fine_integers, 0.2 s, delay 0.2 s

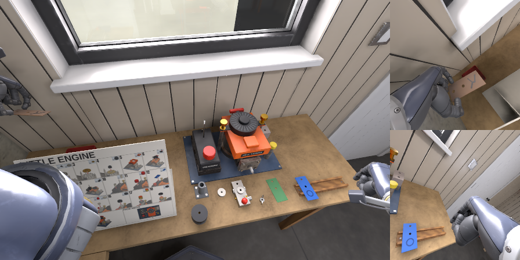R 483 -363 189, 41 -6 -91, 91 -10 41, 0, tips 21 44 80, 17 48 125, 6 44 74, -10 40 66, -22 38 60. L 300 662 309, -39 -20 -90, -81 -40 44, 26, tips 17 -19 107, 17 -74 108, 6 -45 62, -10 -43 56, -22 -42 51. Base. Camera 105 27 688, 61 21 -76, 32 -95 0
48320,-36278,18916,20798,18582,3819,0,2107,4382,8036,1718,4785,12451,605,4354,7433,-1001,4004,6582,-2191,3837,5981,29997,66190,30885,23229,-14440,-3307,2553,1666,-1894,10711,1653,-7433,10767,616,-4461,6246,-1047,-4282,5608,-2205,-4210,5075,0,0,0

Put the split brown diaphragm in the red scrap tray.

48325,-36381,18869,20814,18581,3833,0,2081,4412,8019,1663,4849,12498,601,4357,7490,-1004,4005,6571,-2183,3839,5974,29960,66053,29824,23236,-14445,-3306,1027,1718,-3013,10404,1837,-6361,10410,616,-4463,6238,-1068,-4309,5604,-2141,-4130,5144,-3,31,0
